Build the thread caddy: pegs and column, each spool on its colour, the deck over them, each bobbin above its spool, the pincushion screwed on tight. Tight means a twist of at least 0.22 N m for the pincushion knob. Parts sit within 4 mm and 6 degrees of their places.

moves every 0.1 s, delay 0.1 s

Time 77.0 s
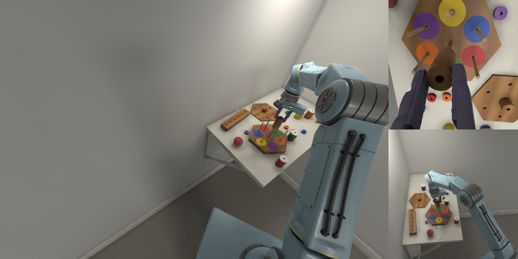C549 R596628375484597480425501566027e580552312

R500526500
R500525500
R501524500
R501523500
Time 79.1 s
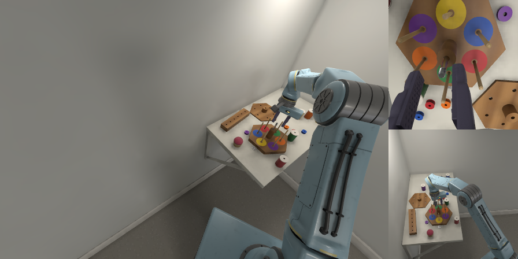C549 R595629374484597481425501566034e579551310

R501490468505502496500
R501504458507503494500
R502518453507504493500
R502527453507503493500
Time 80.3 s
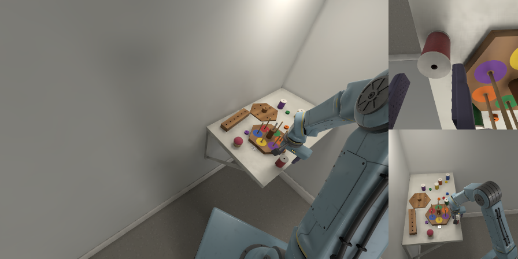C549 R597648340500600500431500572051e575534292

hold
hold
R500507500
R501514499
R501515498
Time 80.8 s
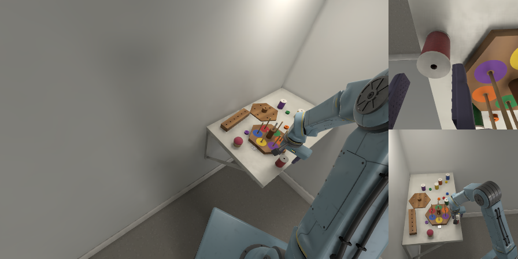C549 R597649340500600500431500572051e575535293

R501512498
R501507498
R501502499
hold
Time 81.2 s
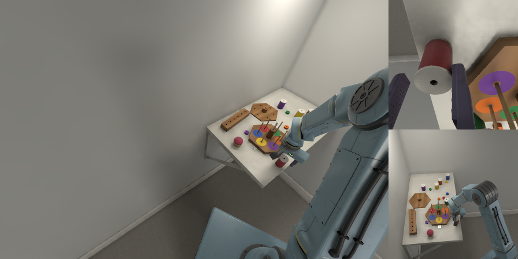C549 R597655339500600500431500572051e577537295

R500500500500500500460
R500500500500500500460
R500500500500500500460
R500500500500500500460
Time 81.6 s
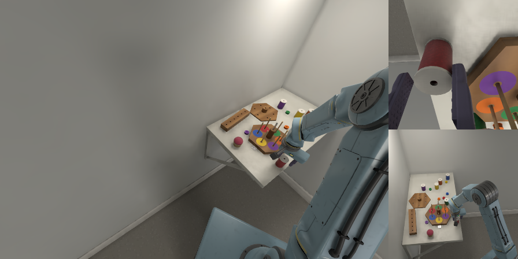C549 R597655339500600500431500572041e577537295

hold
hold
hold
hold
R500485500
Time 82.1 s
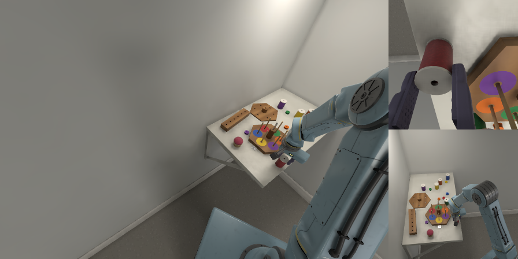C549 R597655339500600500431500572037e577537295

R500469501
R499456506
R499451514
R498451527
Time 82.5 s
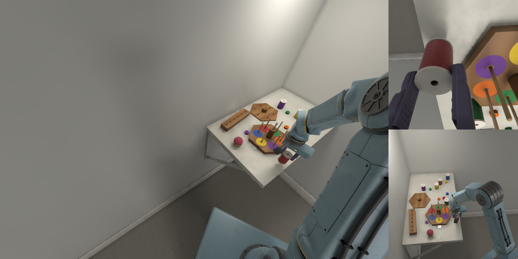C549 R597640341500600500431500572037e572531287

R497454540
R497458550
R497465553
R497478558501500501500
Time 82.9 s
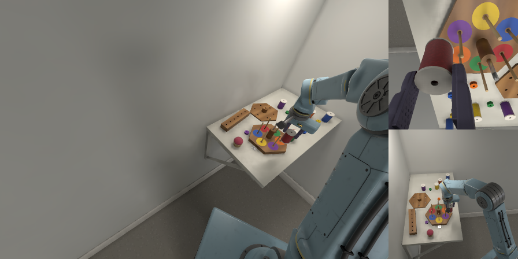C549 R596621359500600500431500572037e571533292

R496493562
R497506560
R497514552
R498519534
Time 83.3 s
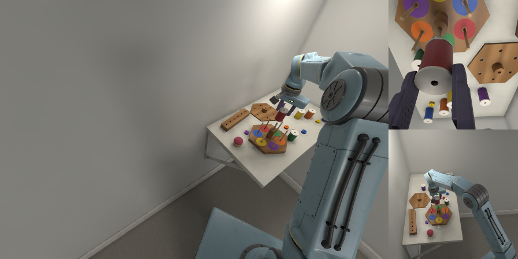C549 R595618381500600500431500572037e572544306

R500522518
R500515507
R500507502
hold
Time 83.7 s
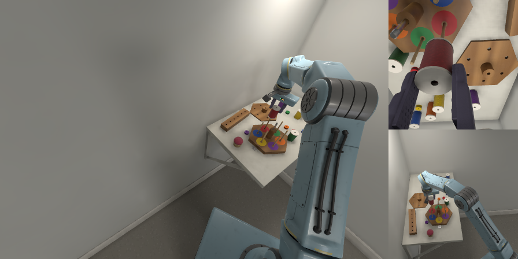C549 R595625391500600501431499572037e573553315

hold
hold
R501504500
R501507501
R501509501
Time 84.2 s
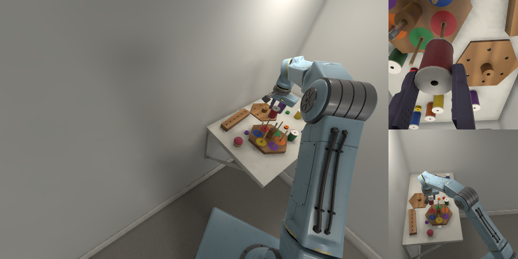C549 R595627391500600501431499572037e573554315

R500511500
R500517500e505505503
R500524500
R500527500
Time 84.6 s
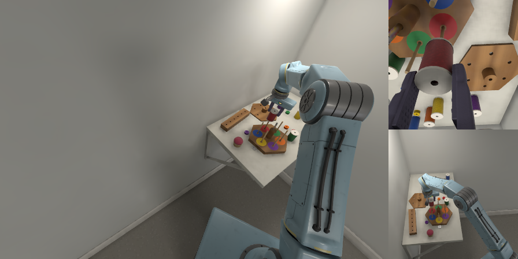C549 R595631391500600501431499572037e574555316

R500527500
R500526500
R499526500499500499500
R499520500
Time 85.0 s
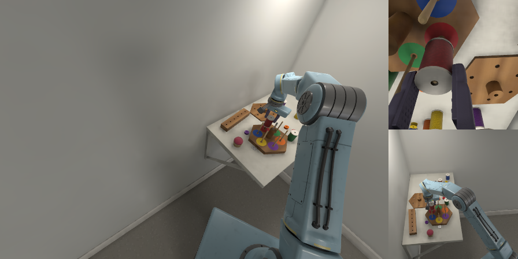C549 R595643391500600501431499572037e575559319

R500513500
R501506499
hold
hold
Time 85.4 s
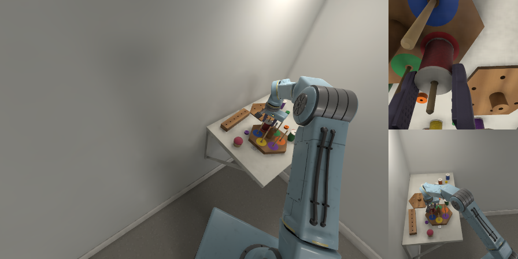C549 R595649391500600500431500572037e575561321

R500501500500500500510
R500501500500500500507
hold
hold
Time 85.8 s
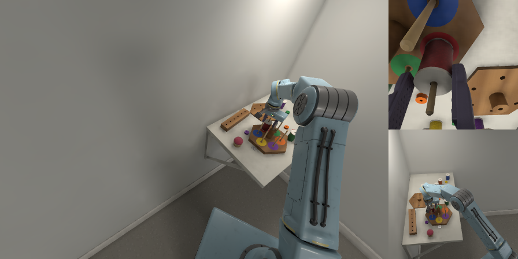C549 R595650391500600500431500572044e576561321

hold
hold
R499485500
R500471501
R503462499500503500500
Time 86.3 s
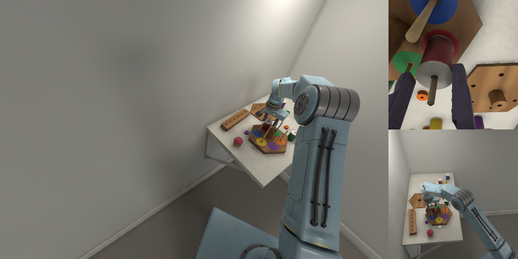C549 R595645391500600500431500572044e575560320

R510463497500508500507
R521474493500517500500
R531489490500525501500
R538500488500531501500
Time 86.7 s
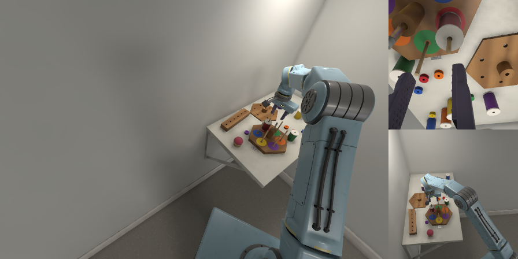C549 R601633389501600500446500584044e575555316

R540505487500533500500
R542513487500534500500
R542519487500533501500
R538521487500530501500
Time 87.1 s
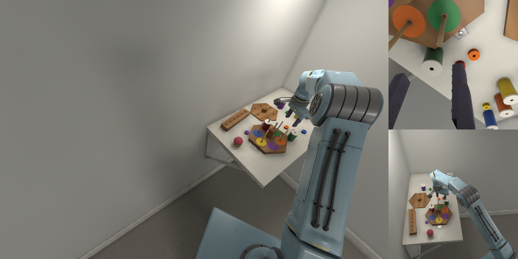C549 R619636383500600500493500600051e581557315

R532521489500526500500
R522523493500518500500
R511524497500509500500
R504515499
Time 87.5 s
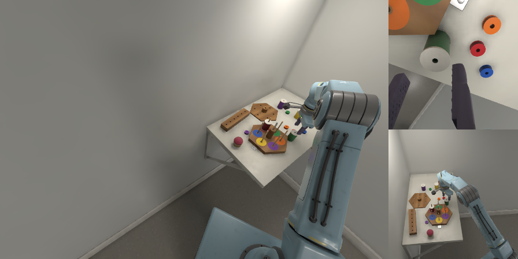C549 R631647379500600500527500596051e587564318

hold
hold
R499500500500500500500
R499501500
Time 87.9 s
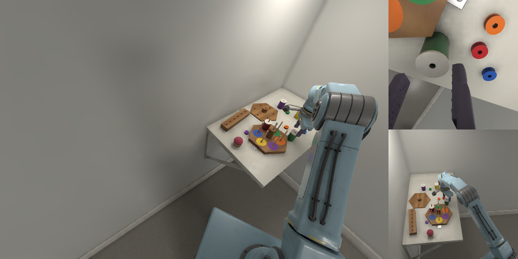C549 R631649379500600500527500596051e588564318

R499507499
R499513498
R499515498
R499512498
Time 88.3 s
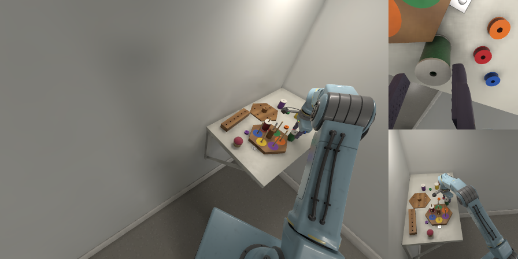C549 R631652379500600500528500596051e588565319

R500507498
R500502499
hold
R500500500500500500460
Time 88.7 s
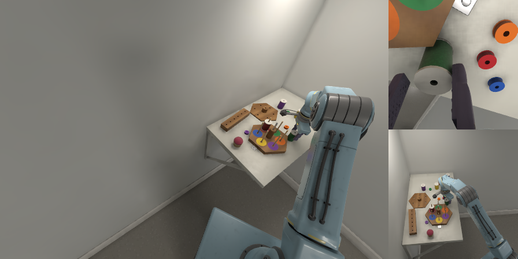C549 R631655378500600500528500596051e588566319

R500500501500500500460
R500500500500500500460
R500500500500500500462
hold
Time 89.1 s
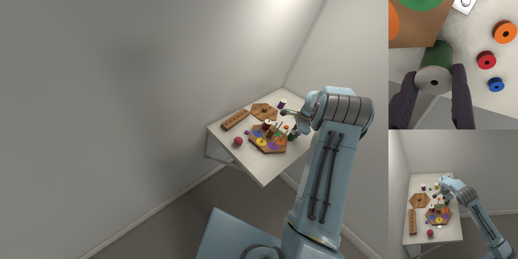C549 R631655378500600500528500596037e588566319

hold
hold
hold
R500485500
R499470500
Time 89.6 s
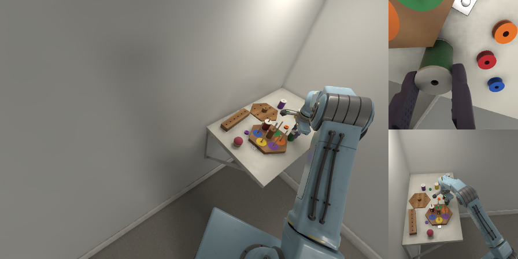C549 R631654378500600500528500596037e588566319

R496456501
R491451503
R481448507
R473451510
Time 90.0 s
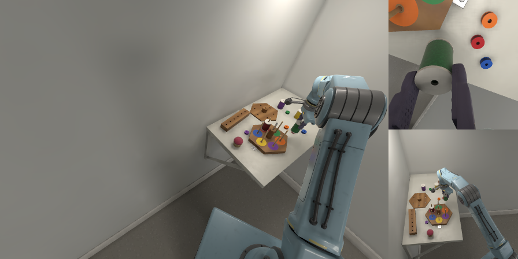C549 R628635379500600500528500596037e585559315

R466464513500500501500
R466481513501500501500
R476500510
R488512505
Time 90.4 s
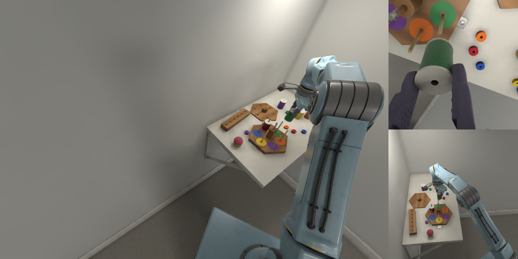C549 R614622385499600501528499596037e576553314

R496513502
R498505501
hold
hold
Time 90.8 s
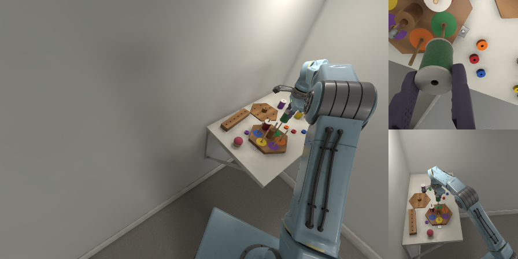C549 R612626385499600501528499596037e575554315

R501503501
R501506501
R500510501
R500513500
R500519500
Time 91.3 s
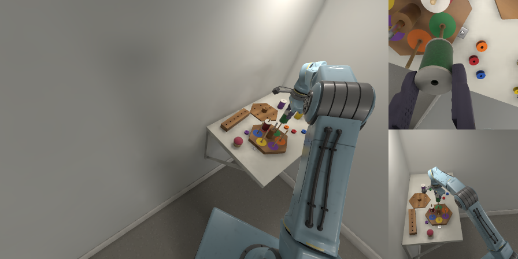C549 R612629386499600501528499596037e575555316

R500524500
R500526500
R499526500
R499526500
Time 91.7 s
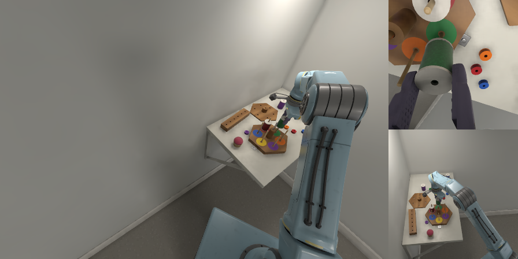C549 R612638386499600501528499596037e576558318

R499524501499500499500
R500519501
R500512500
R500505499
